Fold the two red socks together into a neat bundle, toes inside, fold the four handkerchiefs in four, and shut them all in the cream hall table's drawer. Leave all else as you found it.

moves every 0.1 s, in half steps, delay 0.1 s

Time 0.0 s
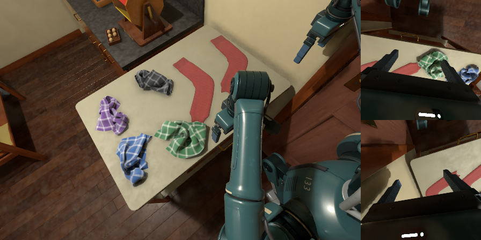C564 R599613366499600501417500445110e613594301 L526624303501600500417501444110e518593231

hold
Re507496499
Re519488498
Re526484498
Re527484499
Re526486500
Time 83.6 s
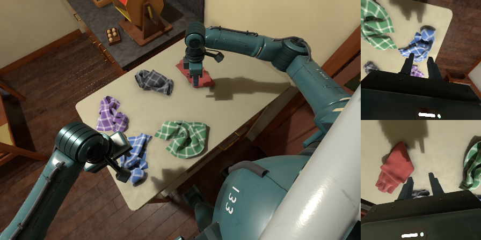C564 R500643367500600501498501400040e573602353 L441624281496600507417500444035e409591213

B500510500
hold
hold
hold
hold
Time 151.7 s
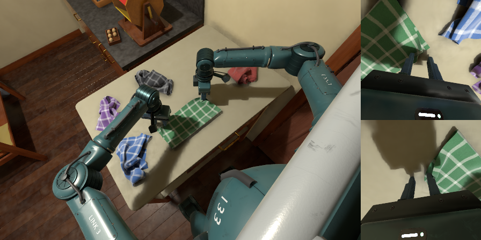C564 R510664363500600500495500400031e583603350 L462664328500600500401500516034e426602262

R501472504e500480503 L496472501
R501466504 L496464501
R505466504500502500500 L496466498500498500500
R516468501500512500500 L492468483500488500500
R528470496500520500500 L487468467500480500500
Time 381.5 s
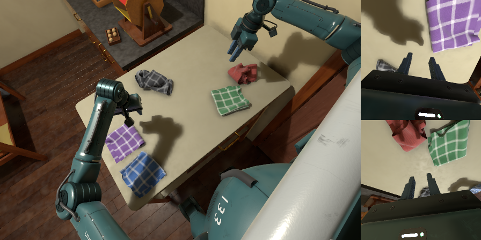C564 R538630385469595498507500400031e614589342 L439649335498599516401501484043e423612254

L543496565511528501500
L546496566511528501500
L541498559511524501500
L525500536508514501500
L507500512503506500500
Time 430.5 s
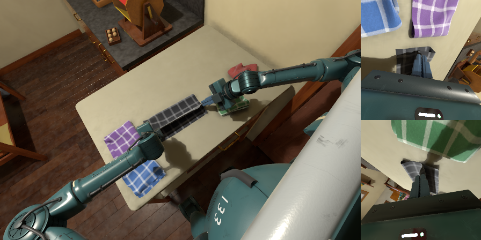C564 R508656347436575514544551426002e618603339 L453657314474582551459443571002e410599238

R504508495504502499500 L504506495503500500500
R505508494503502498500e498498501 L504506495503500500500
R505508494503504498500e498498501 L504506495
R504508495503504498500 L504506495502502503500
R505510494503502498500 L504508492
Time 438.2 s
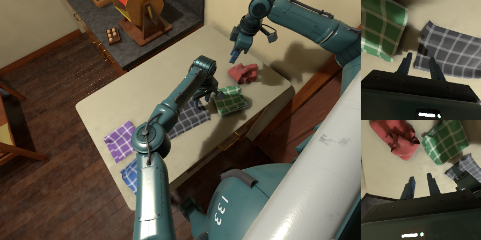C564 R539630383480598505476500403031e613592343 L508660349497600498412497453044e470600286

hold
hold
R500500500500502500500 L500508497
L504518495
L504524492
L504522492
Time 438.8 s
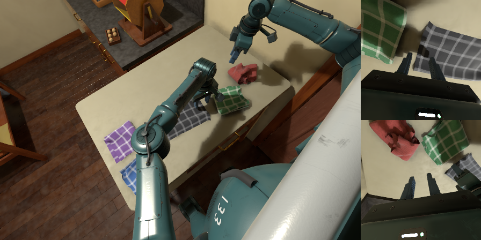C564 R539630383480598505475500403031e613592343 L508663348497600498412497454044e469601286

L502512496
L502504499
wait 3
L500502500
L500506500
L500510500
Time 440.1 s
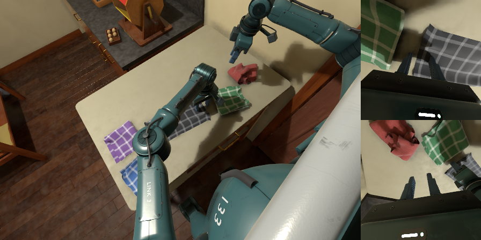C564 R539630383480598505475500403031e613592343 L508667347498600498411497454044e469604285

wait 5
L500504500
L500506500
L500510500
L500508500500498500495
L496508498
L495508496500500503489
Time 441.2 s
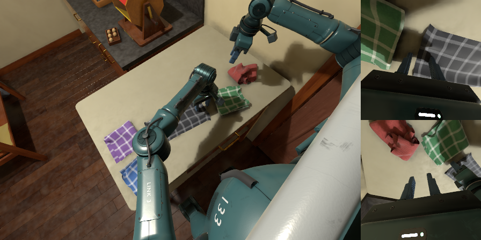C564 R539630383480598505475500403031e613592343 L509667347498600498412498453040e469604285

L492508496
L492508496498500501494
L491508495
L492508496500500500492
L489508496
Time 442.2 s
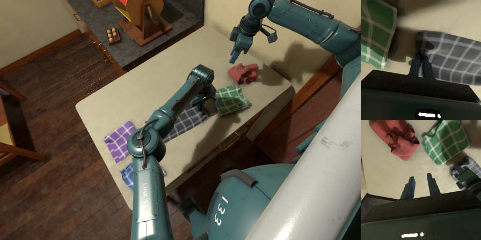C564 R539630383480598505475500403031e613592343 L506667346497600499412497453010e466604284

L492508496
L495508496500500500495
L492508496
hold
L495508496
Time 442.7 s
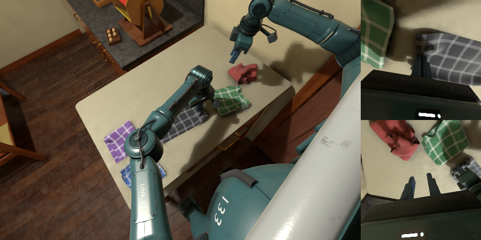C564 R539630383480598505475500403031e613592343 L505667345497600499412497453002e464604284

hold
hold
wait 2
L496490498499498498500
L492472496502498496500
L489460496504498495500
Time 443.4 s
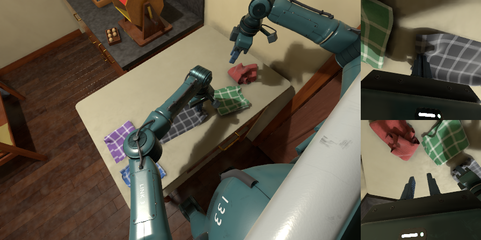C564 R539630383480598505475500403031e613592343 L504666345498600498412497453002e463604284

L488458494504500495500
L484462492502500493500
L481464489502500493500
L481464489502500493500
L480464490502500493500
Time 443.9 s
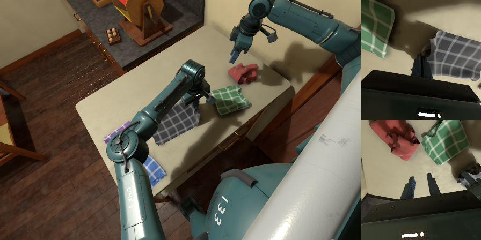C564 R539630383480598505475500403031e613592343 L500656343503600501412504452002e454601281

L476470488504500492500
L471478485505500491500
L469482483505500491500e451496472
L469482483504500489500
L469480483506500488500
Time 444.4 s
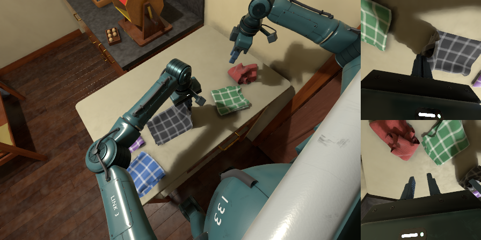C564 R539630383480598505475500403031e613592343 L493648339511599506413512453002e442599276

L468482482506500488500
L468488482506500488500
L468496482507500487500
L465500481507500487500
L465500481507500487500
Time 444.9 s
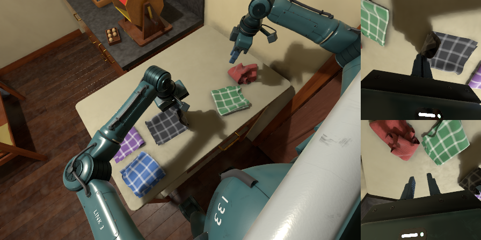C564 R539630383480598505475500403031e613592343 L485644335522597512415525454002e430601266

L465498481506500485500
L465500481506500485500
L466510483507500487500
L469520483507500487500
L472522484507502487500
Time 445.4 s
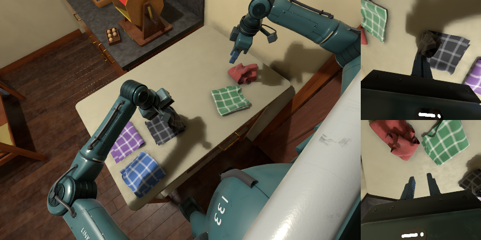C564 R539630383480598505475500403031e613592343 L475645330535592518419539456002e421606254

L471520485507500487500
L471522485506500488500
L471522485506500488500
L475526487507500487500
L476528486508500484500e487520454
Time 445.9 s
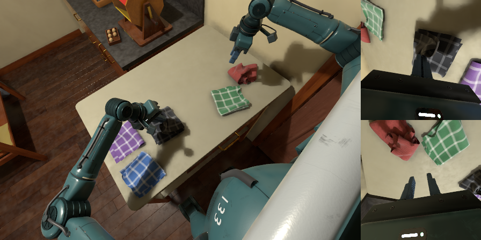C564 R539630383480598505475500403031e613592343 L468650325546586524425552459002e416613242

L477530487509500483500
L479528489509500485500
L487518493505500491500
L496506498
hold
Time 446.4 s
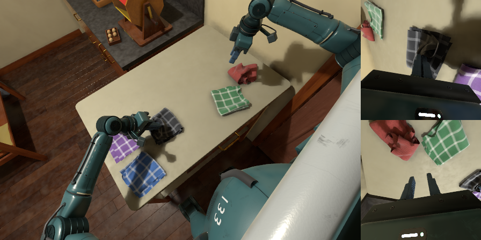C564 R539630383480598505475500403031e613592343 L462657322556577530432564463002e414618232

hold
hold
L495506496500500497500
L488514494502500493500
L484518492504500492500
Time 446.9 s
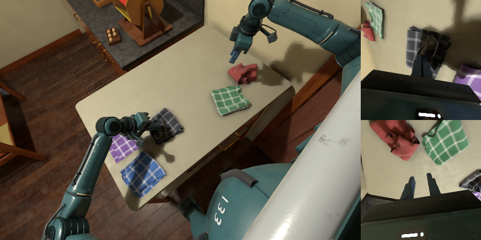C564 R539630383480598505475500403031e613592343 L461658322557576531433565463002e414618231

L485518491505500494500
L487518490504502495500
L487516493502500493500
L492510496
L497504500
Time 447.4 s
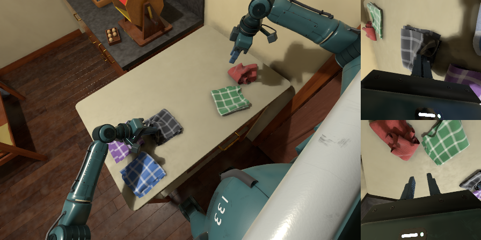C564 R539630383480598505475500403031e613592343 L458663320562571533438570466002e414622227

hold
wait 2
L500498500500502500510
L500494500500502500516
L500494500
L502494499
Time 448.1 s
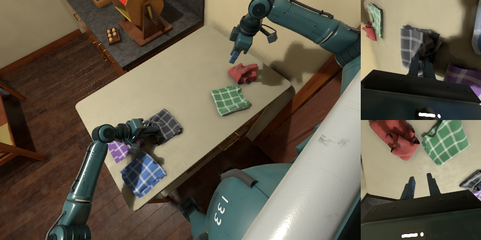C564 R539630383480598505475500403031e613592343 L458662320562571533437570466016e414622227

hold
hold
hold
L485500494500500503500
L472500486496500505500
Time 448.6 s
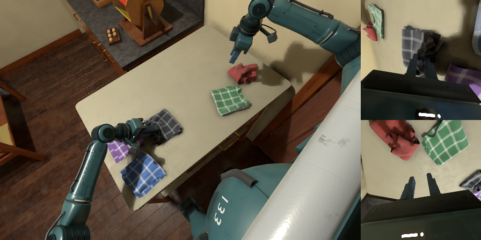C564 R539630383480598505475500403031e613592343 L458662320562571533437570466018e414622227

L466498483496500508500
L469494483494500512500
L473488485492498516500
L479484489491498517503
L487478493489500519500
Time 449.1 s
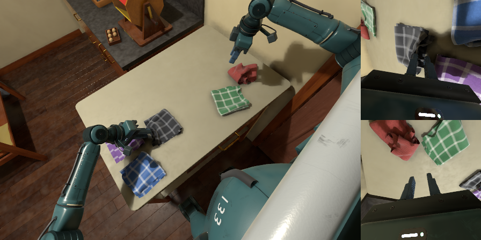C564 R539630383480598505475500403031e613592343 L450660316555578530431563463018e412618224

L493470498489500521500
L497468500487500523500
L499470498489500521500
L500480500493500513500
L500494500
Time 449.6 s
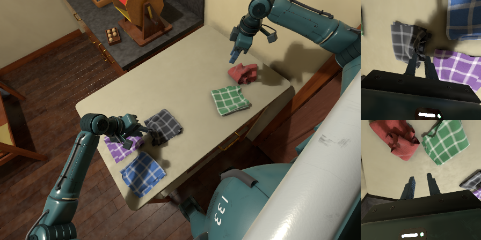C564 R539630383480598505475500403031e613592343 L448653315539590521421544457021e411611230

hold
hold
R475504481500492503503 L504500502
R448510462501484507506 L505500504500500500497
R436512454502480509500 L504500505
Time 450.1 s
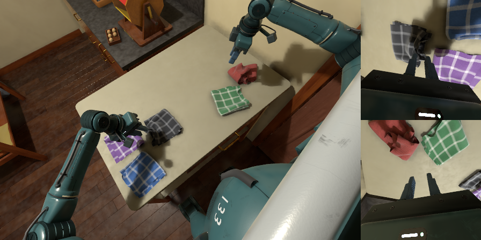C564 R537630382479598504477499403033e612593343 L448652315537591519420542457021e411610231

R439512454501480507503 L504500505500500503500e499492506
R439512454501480507500 L505500504
R439512454502480509500 L505500504498500501496
R439516454500480510500 L506500505
R443522456499480511504 L508500507
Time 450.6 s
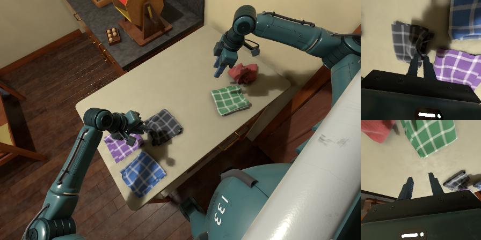C564 R520634369471596501496500400040e605596346 L449652316536592519420540456014e411609232

R442526454497480512500e475514507 L508500507500500503500
R443526456497480512500 L509502505500500503496
R442524454497480512500 L509500505
R442524454498480514504 L508502507498500501500
R443524456498480514500 L508500507
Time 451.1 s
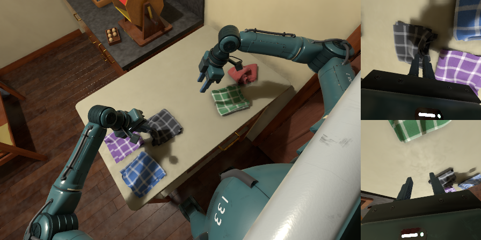C564 R504640357462592492515498401044e598601348 L452653318535592518419539456010e412609235

R443524456499480511500 L508500507
R442524454499480511500 L508500507500500503500
R442526454497480512504 L509502505500500503497
R449528461497484510500e463518501 L511504507
R452528464498486507500 L513506510498500501494
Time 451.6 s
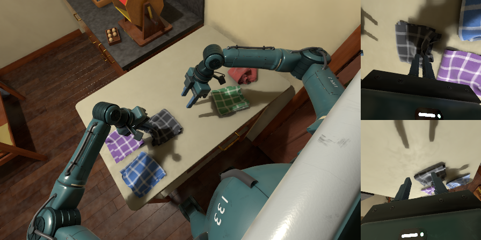C564 R488647344454587483534499406052e588608348 L454653319533593517418537456006e413609238

R453526466498488507500 L513506510498500504500
R453528466498490507503 L515506509
R453526466498490507500 L515506509498500501500
R456528466498490507500 L513508510497500502500
R470538478498494504500 L510514510496500505500
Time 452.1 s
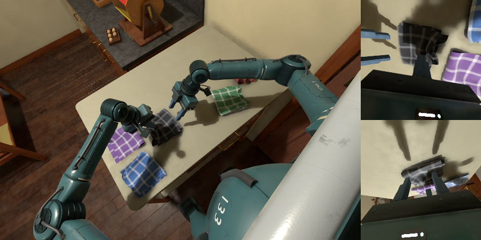C564 R475655334451584475545499411055e577613347 L458654322531594516418535455000e415610242

R487544490 L509520505498500507500
R498530497 L504516502
R499510498 L501506502
hold
hold
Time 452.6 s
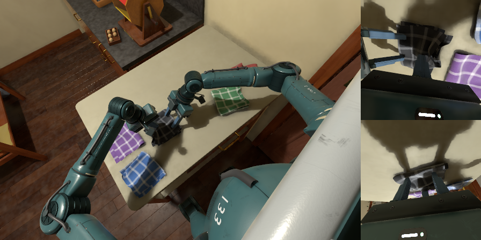C564 R471663331451583473547500412055e573618346 L459658323527595514416531455000e417610245

R501500502
hold
R500504500
R500508500
R500510500
R500510500
R500508500
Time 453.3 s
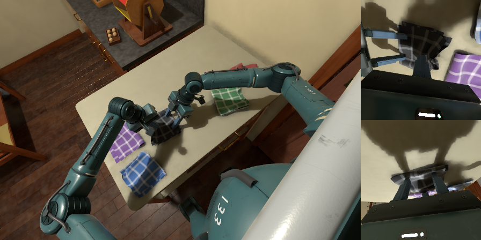C564 R471664331451583473547500412055e573618345 L459658323527595514416531455000e417610245

R500510500
R500500500
hold
hold
hold
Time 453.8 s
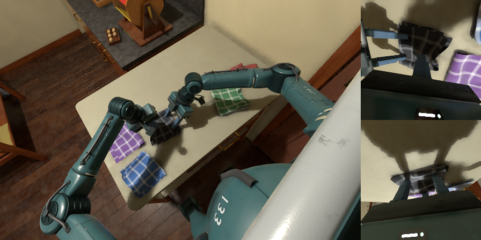C564 R471664331450583473547500412055e573619345 L459658323527595514416531455000e417610245

hold
hold
hold
R501502502
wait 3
R500504500
hold
hold
L500512503
L501522504
L501528504
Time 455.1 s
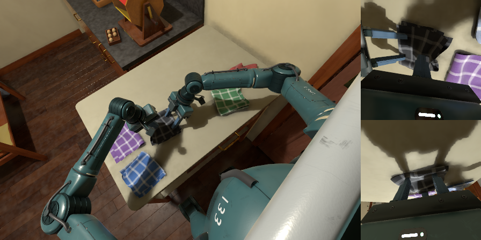C564 R471664331450583473547500412055e573619345 L459659324527595514416531455000e417611245

L500526503
L492520499500500503500
R500502500 L484512495496500505500
L475508491496500508500
L474504490495500509500
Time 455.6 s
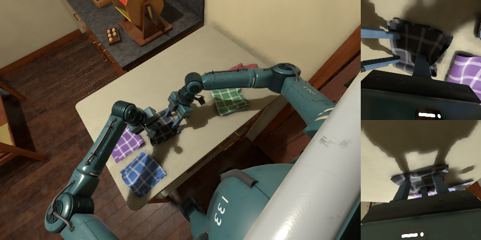C564 R471664331450583473547500412055e573619345 L457665323525596513416528454000e417613245

L472502486493500511500
L472500486494500512500
L475500487496500511500
L475500487493500511500
L475500487493500511500
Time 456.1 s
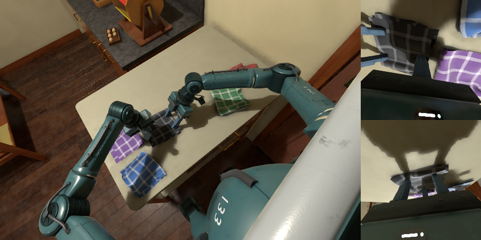C564 R471664331450583473547500412055e573619345 L450665320516598508413517453000e416611244

L476498486496500511500
L481490489498500507500
L488480491
L495474496500500497500
L499474498502500496500
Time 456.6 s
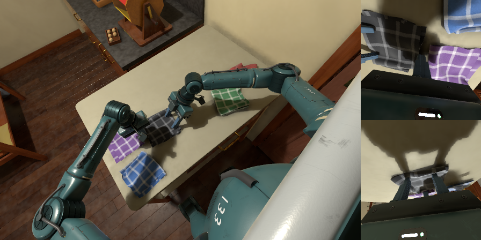C564 R471664331450583473547500412055e573619345 L445662317510599505412511453000e415608243

L499474498502500496500
L499474498502500493500
L499474498502500493500
L499474498504500495500e494484495
L500484500
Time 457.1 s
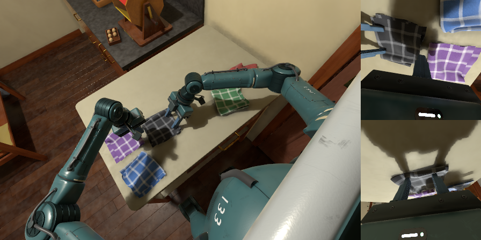C564 R471664331450583473547500412055e573619345 L445655316515599507413516453000e413606240

hold
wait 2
L500500500
R500492500e498490501 L500490500e500490500
R500476500e498474501 L500474500e500474500
R500458500e498462501 L500458500e500462500
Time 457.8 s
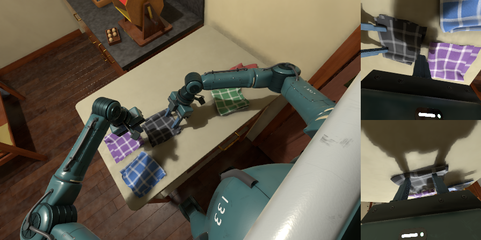C564 R471664331451583473547500412055e573618345 L445653316516598508413517454000e412604240

R500450500e498456501 L500450500e501458502
R500452500e498456501 L500452500e501456502
R500458500e500458500 L500458500e500458500
R500468500e499462498 L500468500e500462500
R500484500e498476497 L500486500e502476499
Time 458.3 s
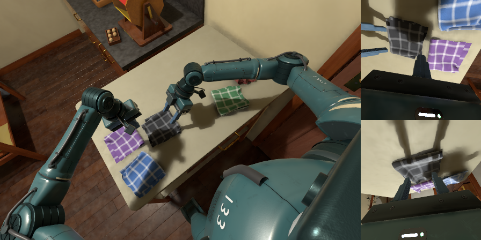C564 R471652331451583473547500412055e573607345 L445640316515598508413517454000e412593240

hold
hold
R500500500
hold
hold
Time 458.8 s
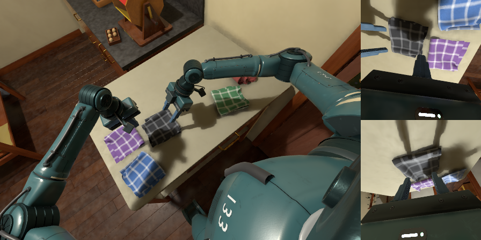C564 R471650331451583473547500412055e573604345 L445639316515598508413517454000e413590240

B497504500
B491512500
B484520500
B479526500
B477528500
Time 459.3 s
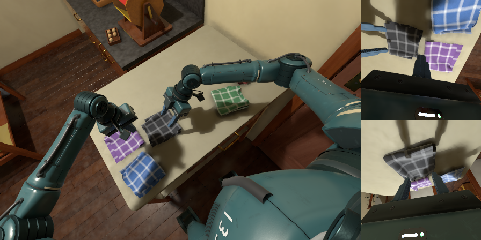C564 R469650324451583473547499412055e572604340 L442639309515598508413517454000e411590235

B478527500
B482522500
B489514500
B496506500
B500503500
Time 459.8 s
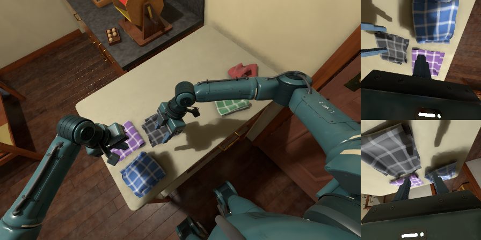C564 R464649310451583474547500412055e567604324 L438638294515598508413518454000e406590219

B501507500
B501514500
B500520500
B499525500
B499529500
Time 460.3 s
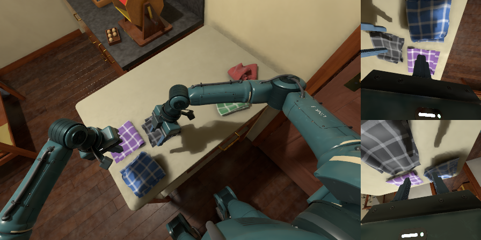C564 R459650307451583473547500412055e562604321 L432639292515598508413517454000e401590216

B500532500
B500534500
B500536500
B500536500
B500535500
